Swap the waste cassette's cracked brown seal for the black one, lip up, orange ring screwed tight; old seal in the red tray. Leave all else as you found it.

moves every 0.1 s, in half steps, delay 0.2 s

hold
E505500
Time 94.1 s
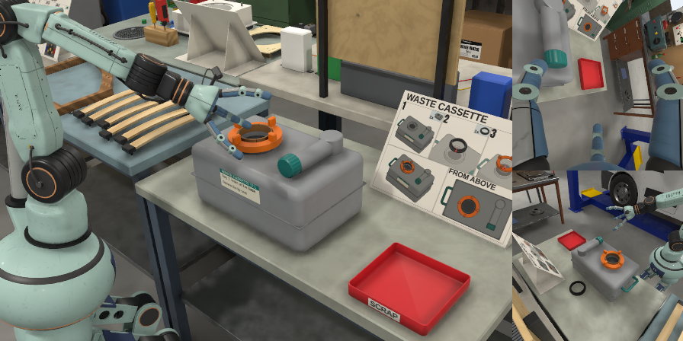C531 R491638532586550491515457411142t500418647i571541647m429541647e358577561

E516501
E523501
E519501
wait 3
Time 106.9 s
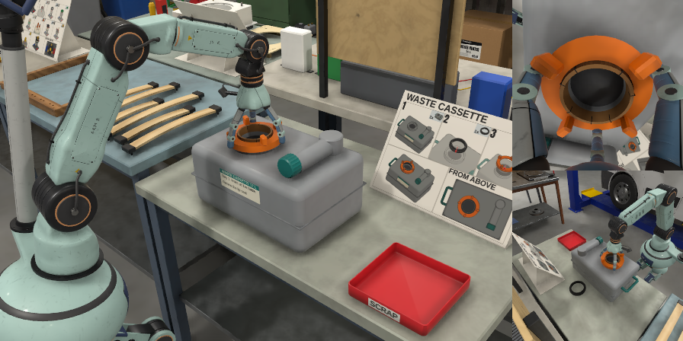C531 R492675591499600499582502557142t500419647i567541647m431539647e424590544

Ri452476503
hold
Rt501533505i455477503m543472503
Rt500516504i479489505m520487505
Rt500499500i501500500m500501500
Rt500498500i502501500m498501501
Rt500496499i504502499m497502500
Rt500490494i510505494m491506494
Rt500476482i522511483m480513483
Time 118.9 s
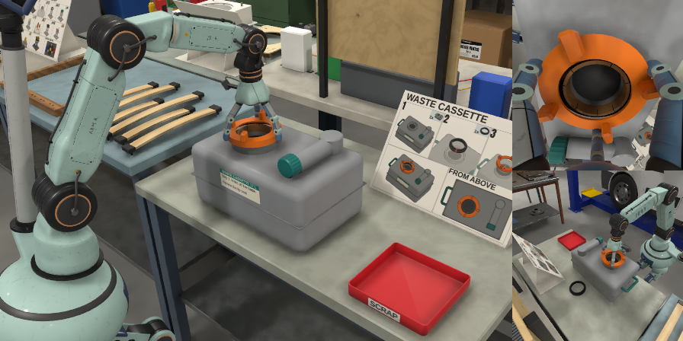C531 R492671591500600500592500538142t500416645i568537647m432538647e422589543

R411472529501502503500
R392480535499506502500
R384486537499510502500
R379488537499510502500
R377488539501510503500
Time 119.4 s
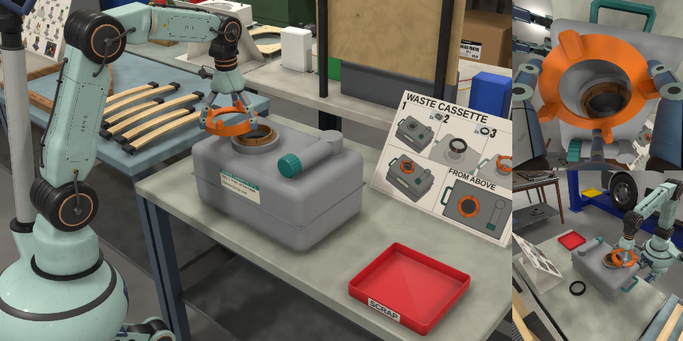C531 R473664597500600500593500537142t500416645i568537647m432538647e412583538

R379490539501510504500
R381494538499510504500
R384506537499508504500
R398526531501508504500i478491505
R431562520499512502500
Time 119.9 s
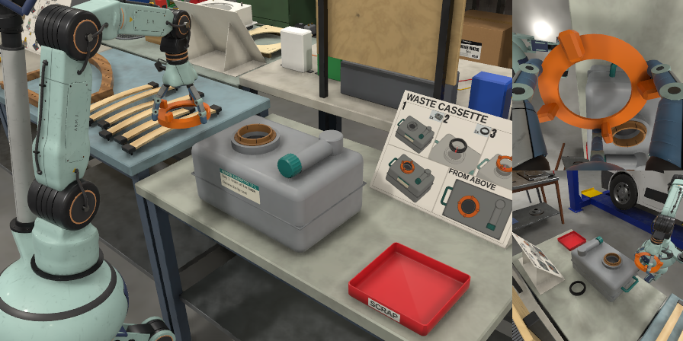C531 R437661609500600500596500527142t500416645i568537647m432538647e401579532

R460594513500514500500
R481606507500510500500
R491602503499506502500
R496592501
R498588499502502501500
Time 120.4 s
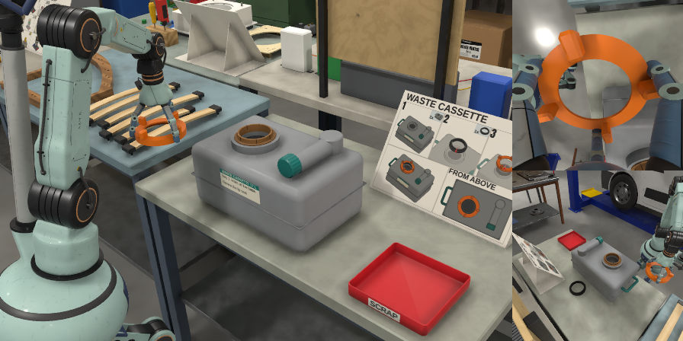C531 R423682613500600500598500518142t500416645i567538647m431538647e403581540

R498582499503502499500
R500576500501502498500
R500570500
R500564500500502500500
R500556500
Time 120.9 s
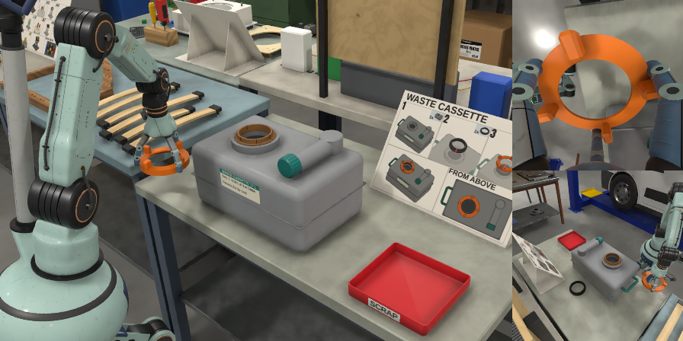C531 R423705613500600500599500516142t500416645i567538647m431538647e407586551

R500550500
R501544498i480490504
R501538498500502500500
R500532500
R500526500
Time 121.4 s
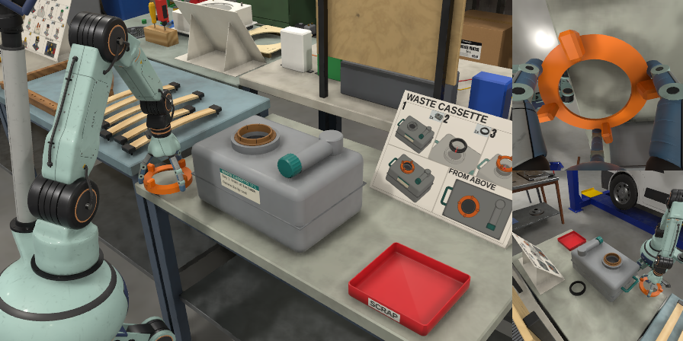C531 R423719613500600500599500515142t500416645i567538647m431538647e409590558

R500520500
R500512500
R500506500
hold
R498502499500502500500
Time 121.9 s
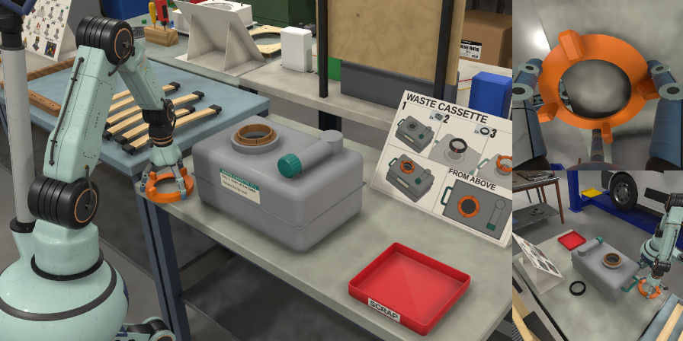C531 R423725613500600500599500514142t500416645i567538647m431538647e411593563

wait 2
R500504500t500508503i485493504m515493504
Rt500503501i495498502m505498502
R500502500t500499500i501501500m499501500
Rt500497499i502501500m497502500
Rt500495498i504502499m496502498
Rt500493497i509506496m493505496
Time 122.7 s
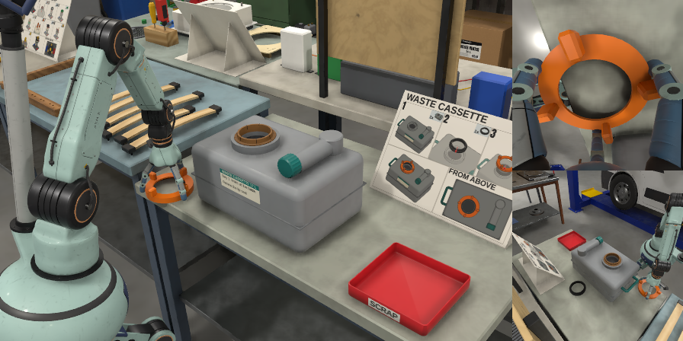C531 R423726613500600500599500513142t500414644i569539646m429539646e411593563

Rt500497498i507505496m495504496
hold
Rt500502501i501501499m499501499
hold
R500496500
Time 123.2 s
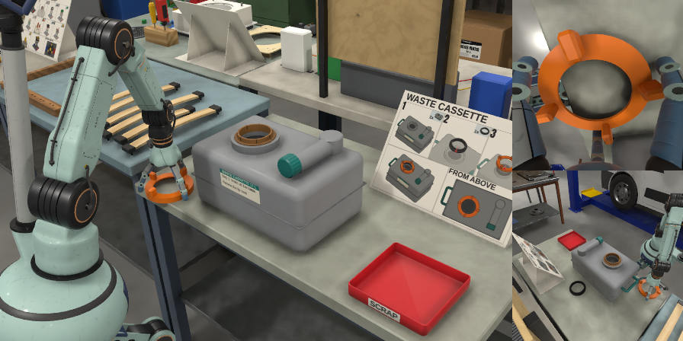C531 R423726613500600500599500513142t500410642i577544643m423544642e411594563

R500478500500498500500
R500454500
R504430499504500501500
R511412497508502501500
R517396493512502502500
R519388491516504501500
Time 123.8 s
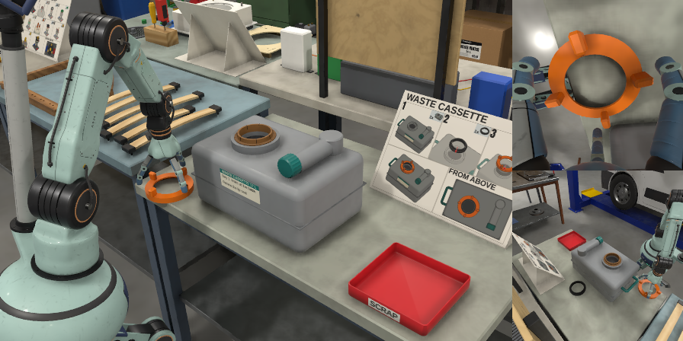C531 R423714613500600502599500514142t500410643i577544643m423544642e408587552

R521386492519506500500
R524388491520506498500
R528388490520506496500
R535390488521508494500
R547398485519512491500
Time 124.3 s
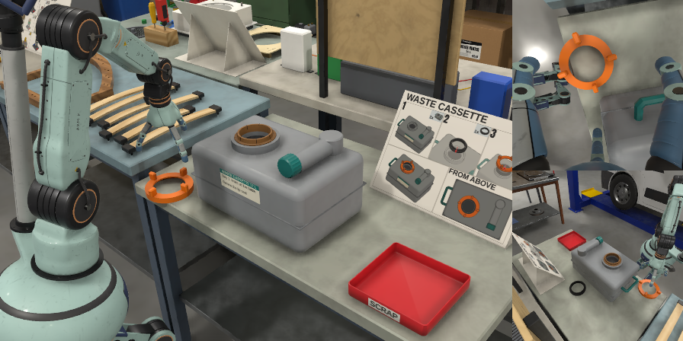C531 R429683611501598519600497509142t500410643i577544643m423544642e399578527

R561408479518518489500
R579422475519524485500
R591438470518528483500
R600456469514528481500
R607472467514530481500
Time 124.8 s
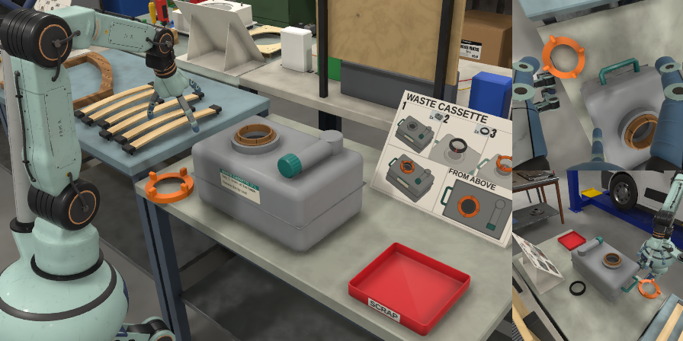C531 R443659607513593535599488494142t500410643i577544643m423544642e391576514

R607486467512530483500
R603496467510528482500
R593504471507524483500
R584508472505520485500
R570508478504516489500
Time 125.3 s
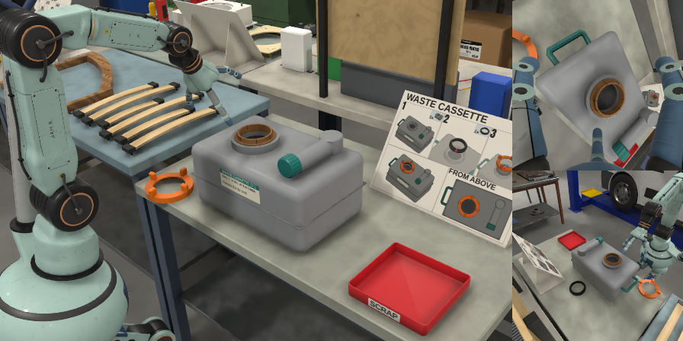C531 R474652597539583540590475465142t500411643i577544643m423544642e389576517

R560508483503514490500
R547508485502510492500
R535506488502506494500
hold
R507502498
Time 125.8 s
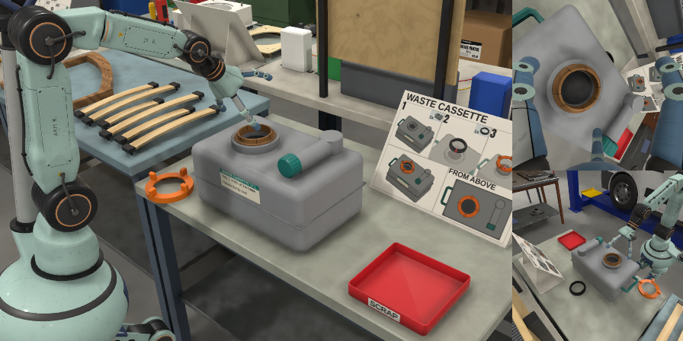C531 R490653592550578538583470454142t500411643i577544643m423544642e392576521

R500500500498502499500
hold
R500500500500500500500
hold
R500500500
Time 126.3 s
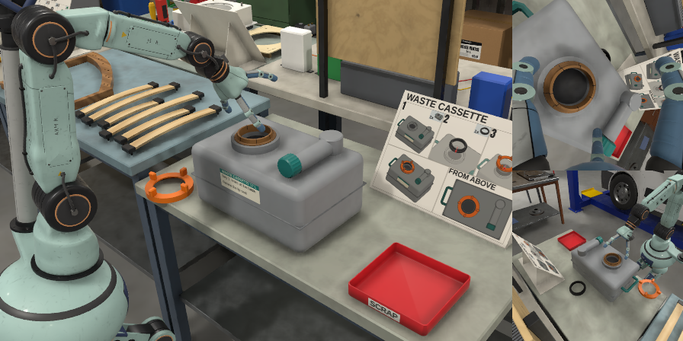C531 R493653592551578536582468452142t500411643i577544643m423544642e393576521

R499502502t500507504i494497504m504498503
R505514506t500513504i489494504m509495504
R512528510t500512503i489494503m510495504
R513534511t500508501i491495501m509495502
R513534511t500502500m506497501
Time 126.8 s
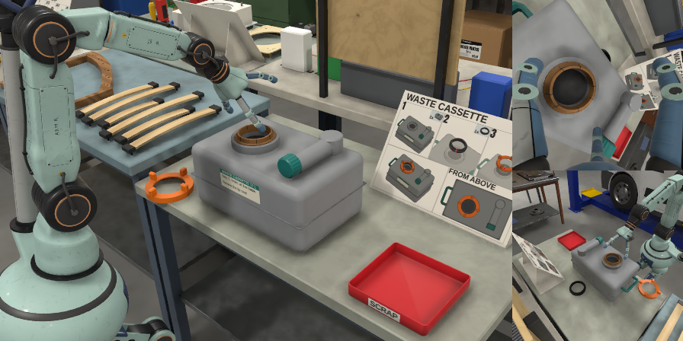C531 R493654592551578537582469452142t500417646i573542645m426542644e394577522

R510532507t500501500i497498500m505497500
R506528506
R503524503t500503500
R502520501t500501500i498499500m501499500
R502514501t500504501i493496501m507496501
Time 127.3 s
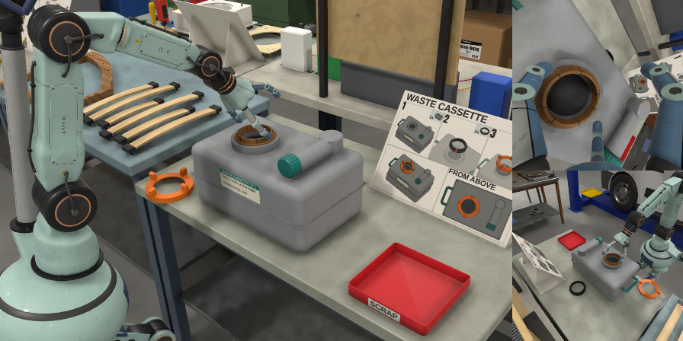C531 R496664595551578537582469452130t500425647i563536647m437536647e401578527

R500510500t500501500i500501500m500501500
Ri502501500m499501500
R500502500
hold
Rm499500500
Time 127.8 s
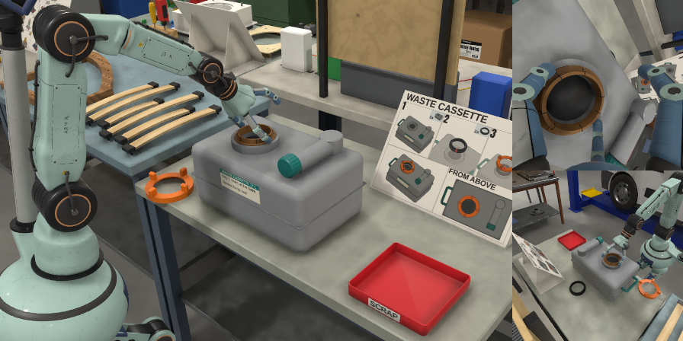C531 R496667595551578537582469452127t500428647i562536647m439536647e401578527

Rt500506500i495498500m504497500
Rt500513500i490495500m510494500
Ri490494500
Rt500508500i490494500m510494500
Rt500493500i490494500m498500500
Ri490494500
Ri490494500
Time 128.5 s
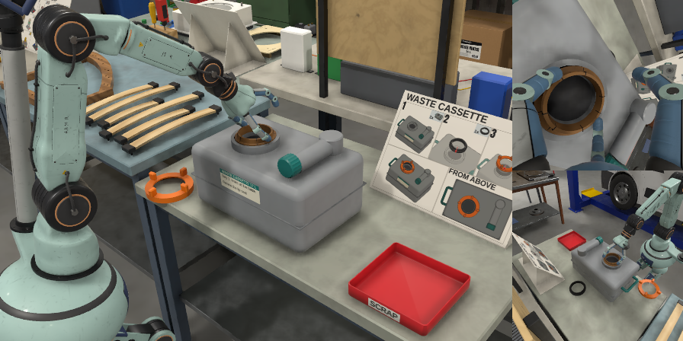C531 R496667595551578537582469452107t500438647i552530647m446532647e402578527

Rt500505500i499499500m505497500
Rt500512500i496498499m512493500
Rt500515500i497498500m508496500
Rt500503500i499499500m501499500
Rt500504500i496498500m504496501
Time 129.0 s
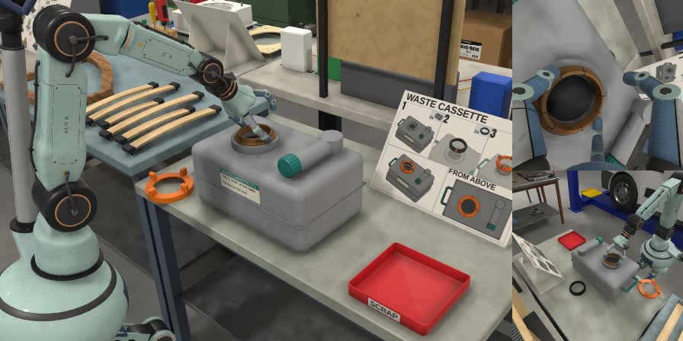C531 R496667595551578537582469452100t500436647i542524647m447531647e402578527

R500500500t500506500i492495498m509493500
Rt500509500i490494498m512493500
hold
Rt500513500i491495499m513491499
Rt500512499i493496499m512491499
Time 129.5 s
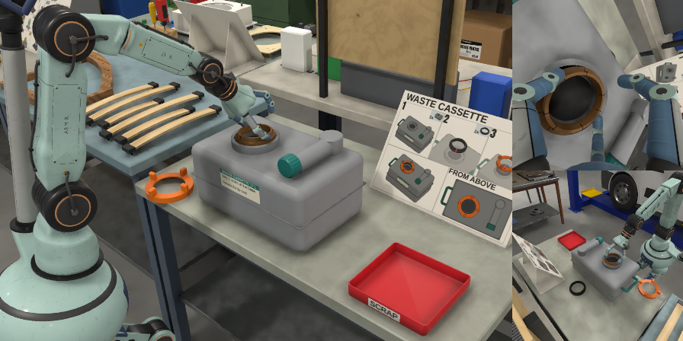C531 R496667595551578537582469452084t500442647i532518645m453529647e401578527

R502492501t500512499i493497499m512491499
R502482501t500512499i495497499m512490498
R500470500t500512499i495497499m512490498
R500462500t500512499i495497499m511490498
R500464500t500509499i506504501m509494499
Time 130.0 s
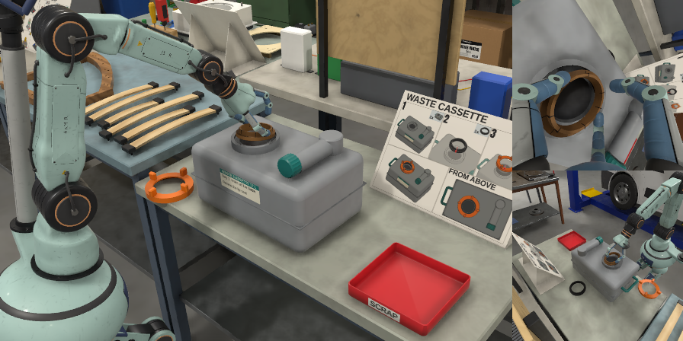C531 R496665595551578537582469452068t500450646i523513644m459526647e401578527

R499472502t500497501i518510503m495504501
R499482502m493505502
hold
hold
R500500500t500498500i502502500m498501500
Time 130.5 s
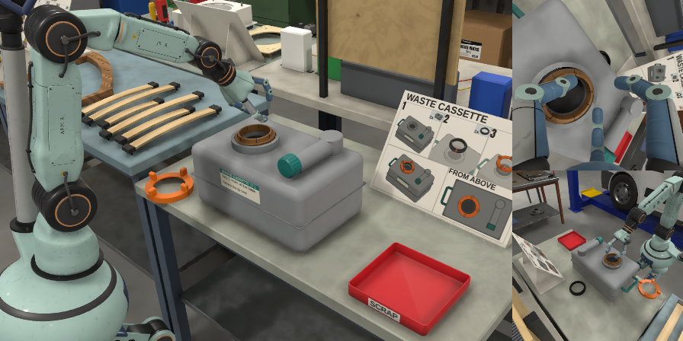C531 R496657595551578537582469452068t500457647i536520646m464521646e398577525

Rt500487500i512507500m488507500
Rt500475500i522513500m478513500
Rt500475500i522513500m478513500
hold
hold
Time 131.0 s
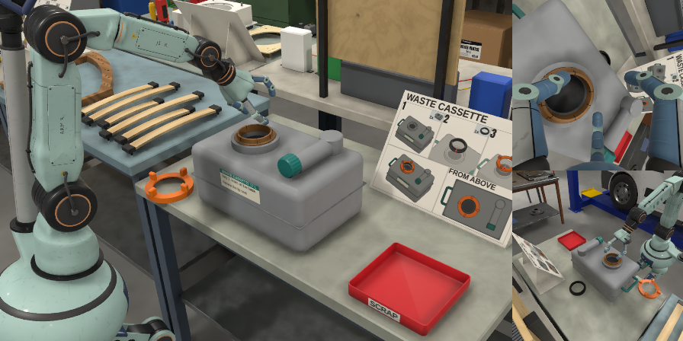C531 R496657595551578537582469452106t500438647i552530647m448530648e398577525

hold
hold
hold
hold
hold
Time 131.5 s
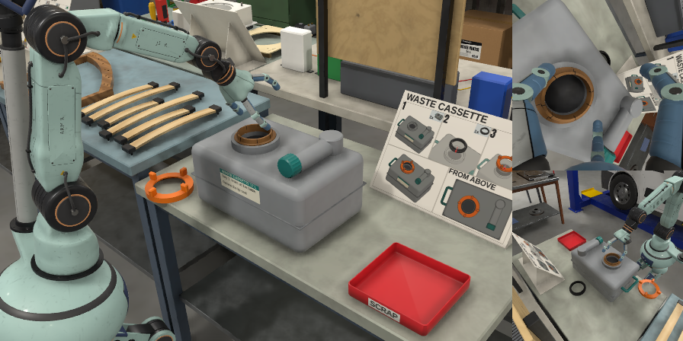C531 R496657595551578537582469452127t500428647i562536647m438536647e398577525

R500510500
R500524500
R501532498
R503530499
R500526500
R500522500
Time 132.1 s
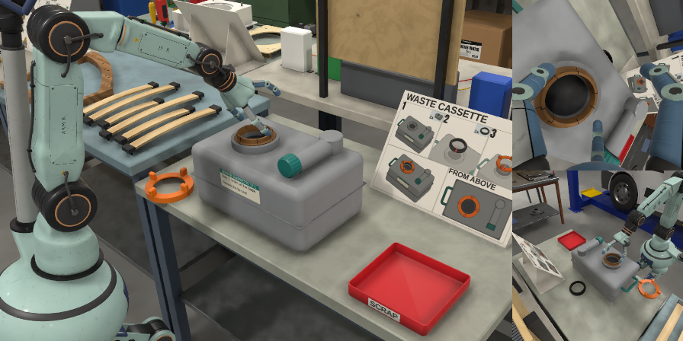C531 R496662595551578537582469452127t500428647i562536647m438536647e399578526

R500516500
R500512500
R498508499
hold
hold
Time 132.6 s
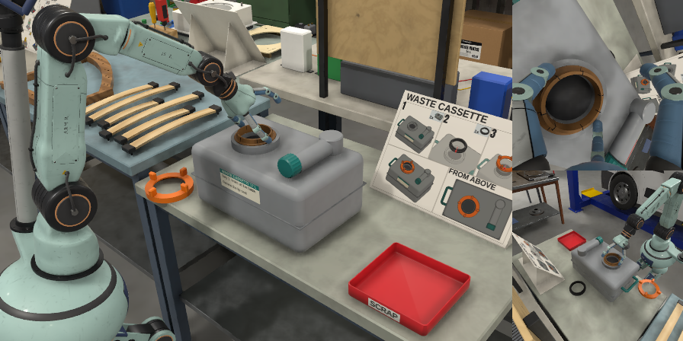C531 R496667595551578537582469452127t500428647i562536647m439536647e401578527

Rt500503500i498499500m501499500
Rt500513500i489494500m509494500
hold
Rt500509500i490494500m509494500
Rt500493500i490494500m499500500
Ri490494500m497501500
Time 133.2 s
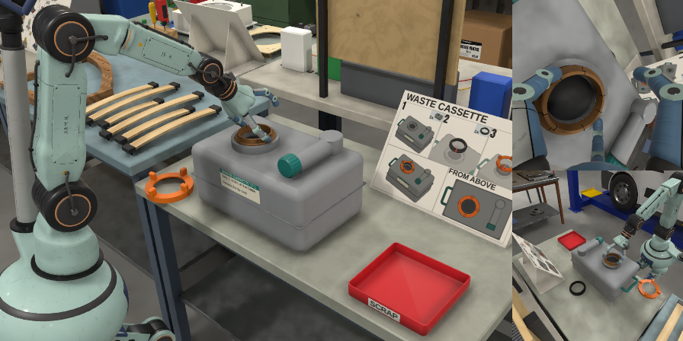C531 R496667595551578537582469452109t500438647i553531647m445533647e401578527

Ri490494500
Rt500505500i498499500m504497500
Rt500511500i495497500m511493500
Rt500512500m505497500
Rt500504500i499499500m500499500
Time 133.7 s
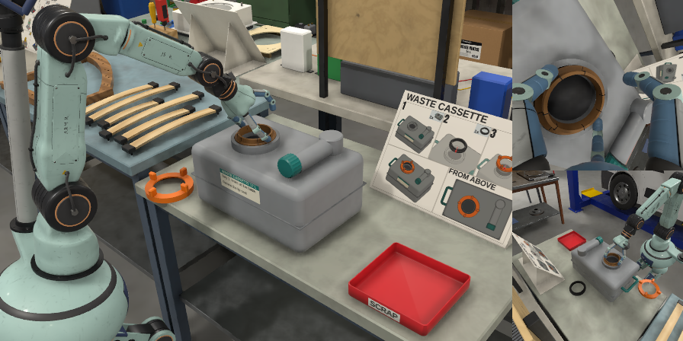C531 R496667595551578537582469452102t500434647i542524647m445532647e401578527

Rt500504500i496498499m504497500
Rt500506500i493496498m510493500
Rt500509500i490494498m513492500
hold
Rt500513500i491495499m513491500
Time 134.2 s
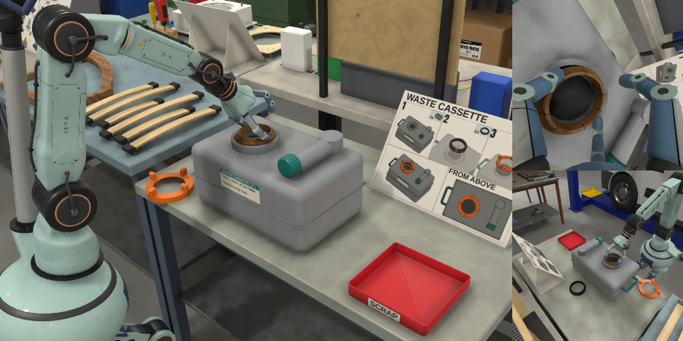C531 R496667595551578537582469452087t500441647i533519645m451529647e401578527

Rt500513499i493496499m513491499
Rt500512499i494496499
Rt500511499i495497499m513491498
Rt500511499i495497499m513490498
Rt500511499i495497499m512491498
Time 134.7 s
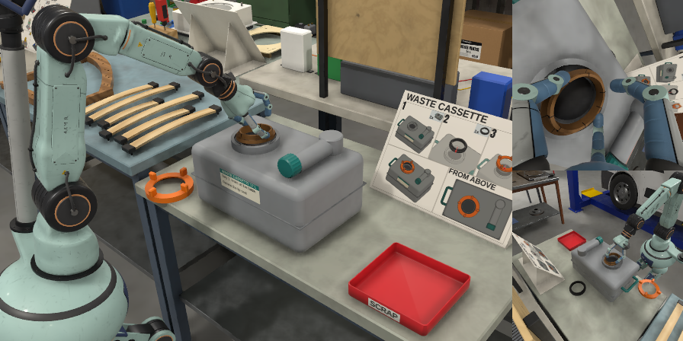C531 R496667595551578537582469452068t500450646i523513644m458526646e401578527

Rt500509499i498499500m509493499
R504494501t500506500i501501502m506495500
R504486501t500503500i504503502m503496500
R502474501t500502500i505503502m501497500
R499464502t500502500i505503501m501497500
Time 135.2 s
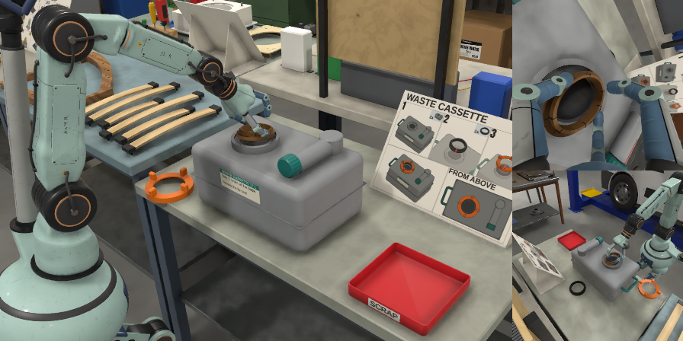C531 R496665595551578537582469452063t500453646i521512645m461524646e401578527

R499462502t500501500m500498500
R500468500i503501501
R500480500i502501501m501498500
R500492500
Rt500504500i498499500m505495500
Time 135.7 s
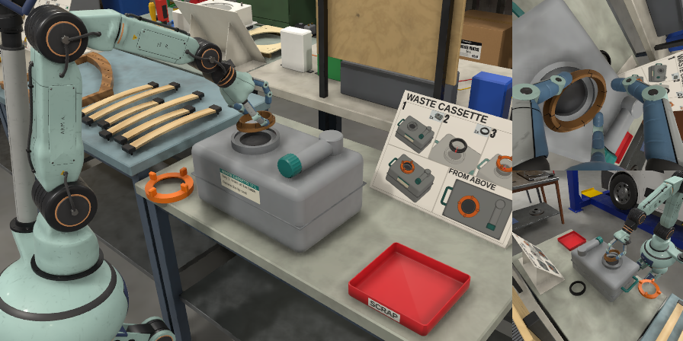C531 R496657595551578537582469452069t500452647i526515646m458525647e398577525

Rt500506499i495497498m509493499
R501500498t500508499i494496497m511492498
R511494487500502500500t500507500i496498499m508493499
R524488470500508500500t500505500i501500501m504494500
R539480449498516499500t500503500i503502502m501495500
R553474431498522499500i504502501m501496500
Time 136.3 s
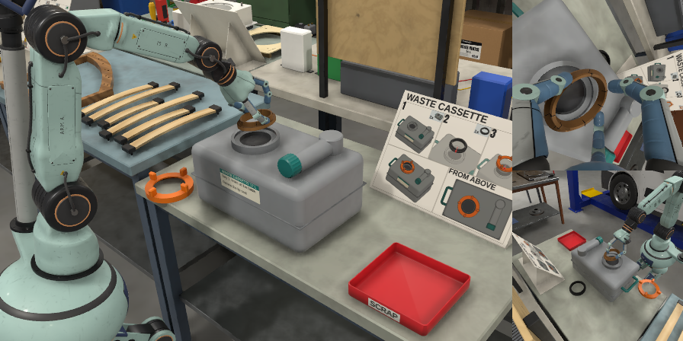C531 R497657594551578536582469452064t500452647i522512644m461525646e398577525

R564474417496524499500t500502500i503502501m501497500
R571478409496526499500t500501500i503502501m501498500
R574482404498528499500
R575488402498530499500i502501500
R577492403496530499500
